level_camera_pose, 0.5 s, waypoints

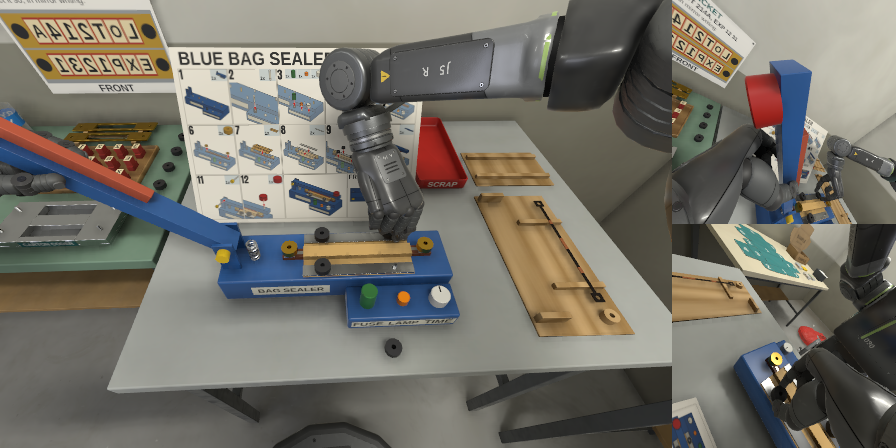R 93 360 292, 0 100 0, 50 0 -87, 9, tips 14 31 124, 15 64 126, 7 45 62, -10 43 56, -22 41 51. L -290 204 247, 98 17 4, 4 0 -100, 16, tips 15 -24 124, 15 -66 126, 6 -45 62, -10 -43 55, -22 -41 51. Base. Head -4 40. Camera 447, 1 77 64, 100 -2 0
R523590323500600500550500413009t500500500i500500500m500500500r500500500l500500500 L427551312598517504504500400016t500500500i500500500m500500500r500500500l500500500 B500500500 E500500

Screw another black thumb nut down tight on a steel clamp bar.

R523590323500600500435500424000t504508498i501489497r500499500l500500501 L427551312598517504504500400001t503485497i502515496
